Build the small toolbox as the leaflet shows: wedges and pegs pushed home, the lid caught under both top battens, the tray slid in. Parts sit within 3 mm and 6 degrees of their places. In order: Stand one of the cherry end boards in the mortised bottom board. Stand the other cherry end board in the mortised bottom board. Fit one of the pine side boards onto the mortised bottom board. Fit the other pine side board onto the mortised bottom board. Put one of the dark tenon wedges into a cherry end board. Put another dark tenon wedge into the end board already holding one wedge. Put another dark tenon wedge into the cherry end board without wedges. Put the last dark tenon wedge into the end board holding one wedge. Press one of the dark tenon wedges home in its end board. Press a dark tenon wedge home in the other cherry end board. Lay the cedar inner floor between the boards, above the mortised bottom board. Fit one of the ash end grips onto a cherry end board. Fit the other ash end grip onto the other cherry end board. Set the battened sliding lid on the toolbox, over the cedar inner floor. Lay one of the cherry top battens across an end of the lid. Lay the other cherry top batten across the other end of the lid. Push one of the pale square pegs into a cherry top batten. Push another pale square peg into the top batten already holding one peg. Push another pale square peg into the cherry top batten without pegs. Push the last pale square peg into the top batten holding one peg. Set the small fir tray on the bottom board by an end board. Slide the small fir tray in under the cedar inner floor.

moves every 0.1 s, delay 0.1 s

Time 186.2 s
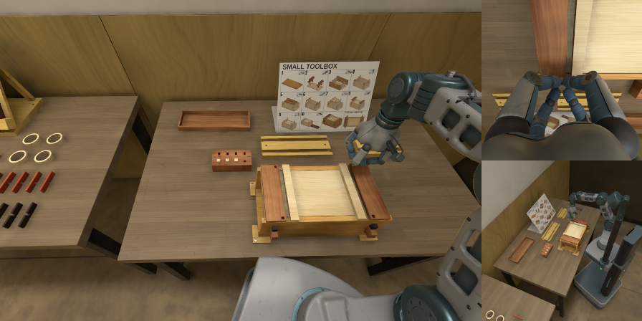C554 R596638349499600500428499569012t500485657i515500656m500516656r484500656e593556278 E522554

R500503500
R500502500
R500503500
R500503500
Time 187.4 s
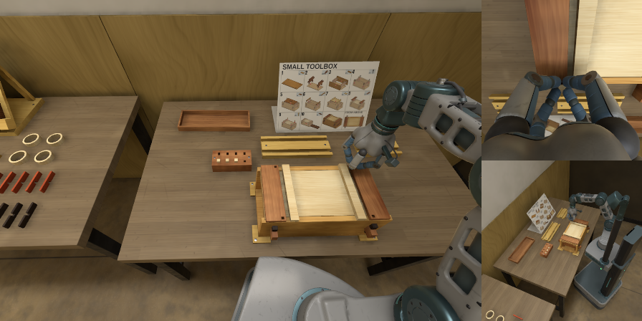C554 R596643349499600500428499569012t500485657i515500656m500516657r484500656e594557280 E522554

R500504500
R500500500
hold
hold
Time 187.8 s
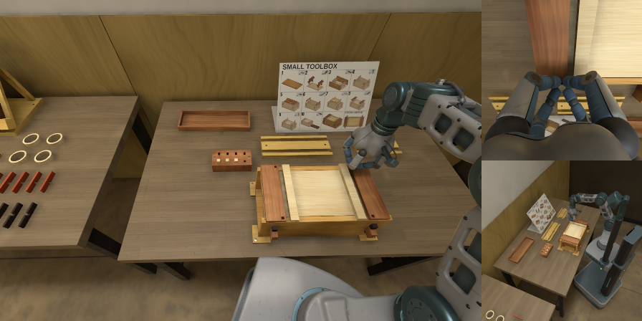C554 R596643349499600500428499569012t500485657i515500656m500517657r484500656e594557280 E522554

hold
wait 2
Rt500507496i489500495
Rt500503498i495500498m500493497r506500497
Rt500499500i501500500m500501500r499500500
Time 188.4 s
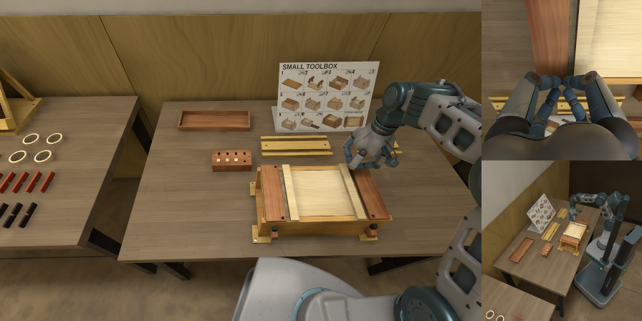C554 R596643349499600500428499569013t500485657i516500657m500517657r484500656e594557280 E522554

R500499500t500498500i502500500m500503500r497500500
Rt500496500i504500500m500504500r496500500
Rm500503500
Rt500496500
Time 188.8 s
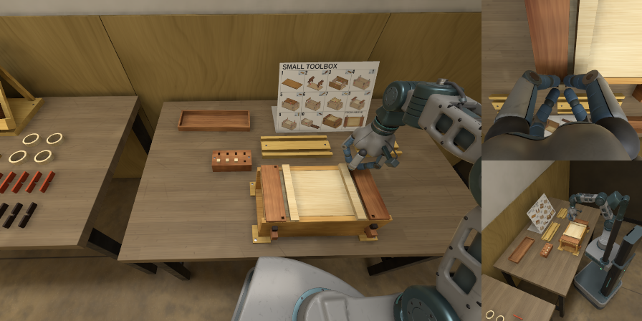C554 R596643349499600500428499569020t500481657i519500657m500520657r480500657e594557279 E522554

Ri502500500r498500500
Rt500497501i502500501r498500501
Rm500501501
hold
Ri501500500m500501500
hold
R500498500
R499487500
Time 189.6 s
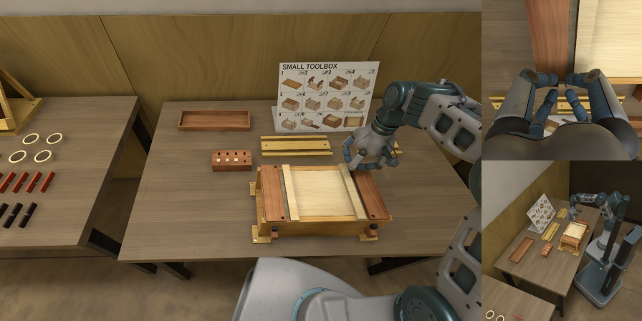C554 R596642349499600500428499569025t500478658i522500657m500522657r478500658e594557279 E522554

R496475501t500499500i501500500m500501500r499500500
R481475505
R463483509i501500500
R452497512m500501500
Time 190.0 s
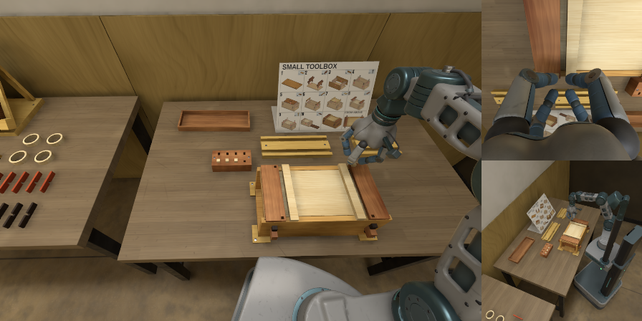C554 R588634351499600501428499569027t500477658i523500657m500523657r477500658e591555280 E522554

R449510512
R449516512
R448516513
R448516512
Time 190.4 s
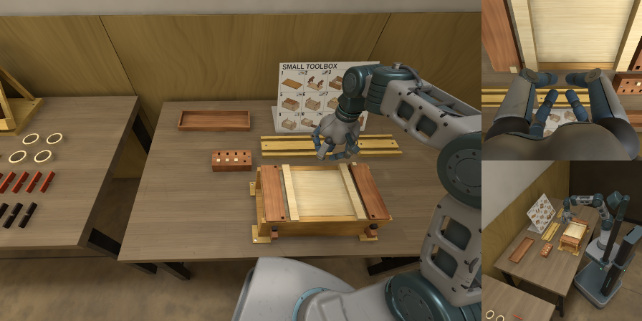C554 R566639356500600500428500569028t500477658i523500657m500524657r477500658e582557288 E522554

R448516512500500500500e477512522
R448516512e475514522
R449516512
R449516513
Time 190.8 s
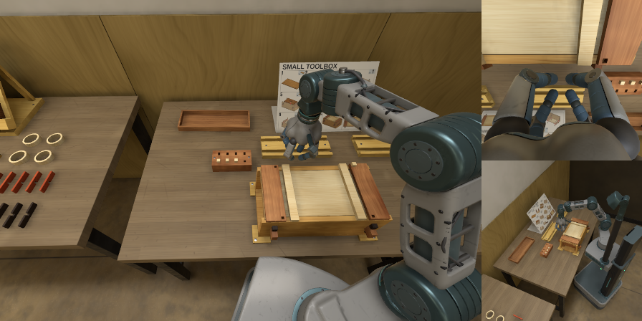C554 R540647362500600500428500569028t500477658i523500657m500524657r477500658e571562298 E522554

R449516513
R448516512
R448516512
R448516513
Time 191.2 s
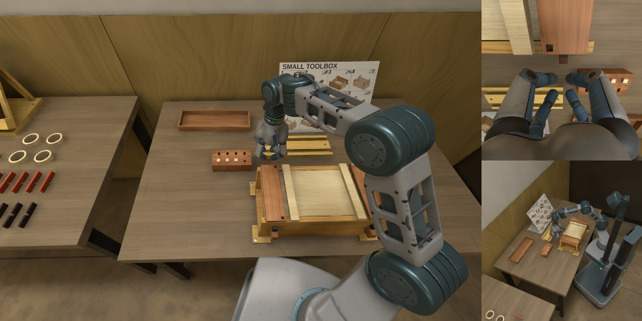C554 R521653367500600500428500569028t500477658i523500657m500524657r477500658e558568308 E522554

R449516513e466523522
R452517511
R459518509
R473519507
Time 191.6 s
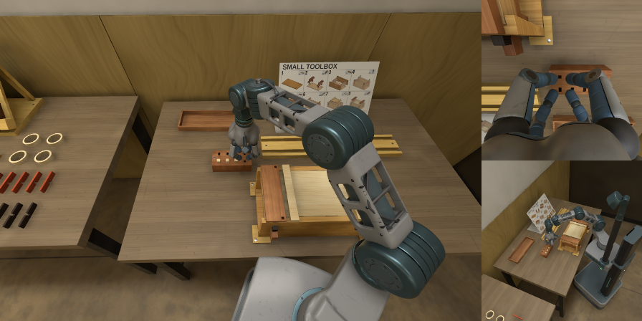C554 R499662372500600500428500569028t500477658i523500657m500524657r477500658e543577317 E522554

R487518504
R498510501
R500503499
R500500499
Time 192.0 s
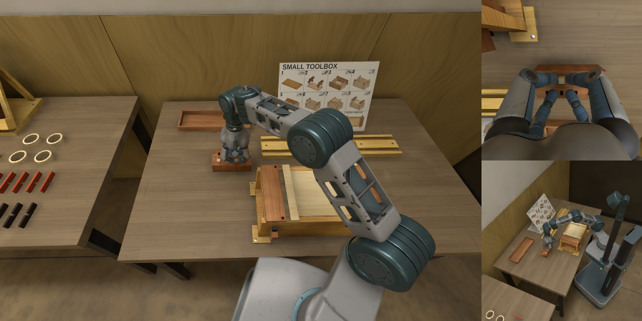C554 R497666372500600500428500569028t500477658i523500657m500524657r477500658e541580319 E522554

hold
R500501500
R500506500
R500512500t500505500i495500500m500495500r505500500
R500513500
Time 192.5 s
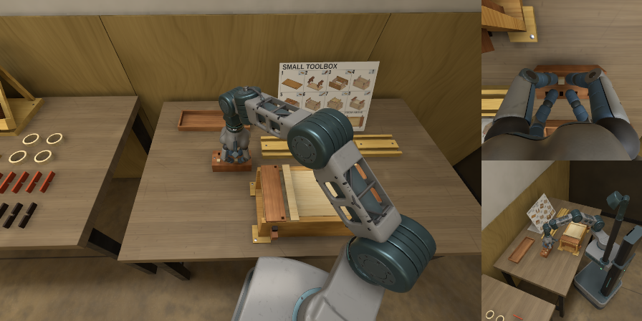C554 R497668372500600500428500569026t500478658i523500657m500523657r477500658e540581319 E522554

R501510499t500505500i495500500r505500500
R501505499t500504500i495500500m500495500r505500500
R500502500t500502499i497500499m500497499r503500499
Rt500506497i492500496m500491496r509500496
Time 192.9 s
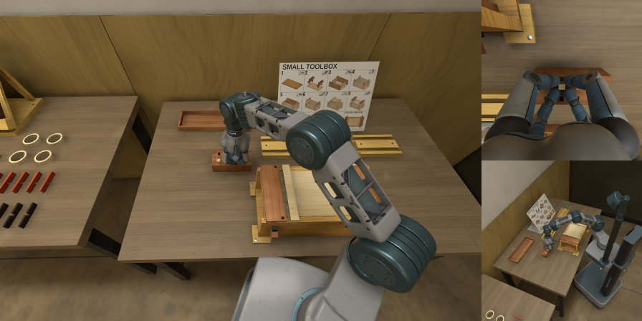C554 R497670372500600500428500569016t500483658i517500658m500518657r483500658e540582319 E522554

Rt500509495i487500493m500487493r514500493
Rt500509496i486500493m500486493r514500493
hold
R500499500r513500493
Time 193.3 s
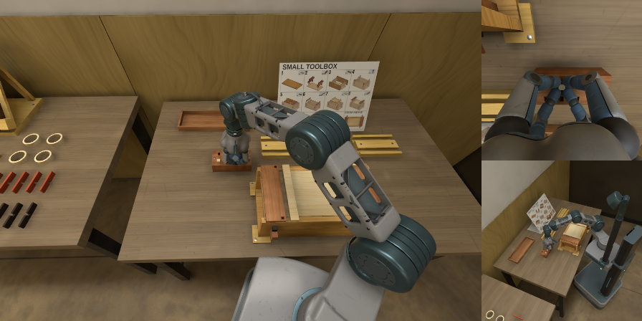C554 R497671372500600500428500569012t500485656i516500656m500516656r484500657e540582319 E522554

R500488500
R500475500
R502462499
R503455498
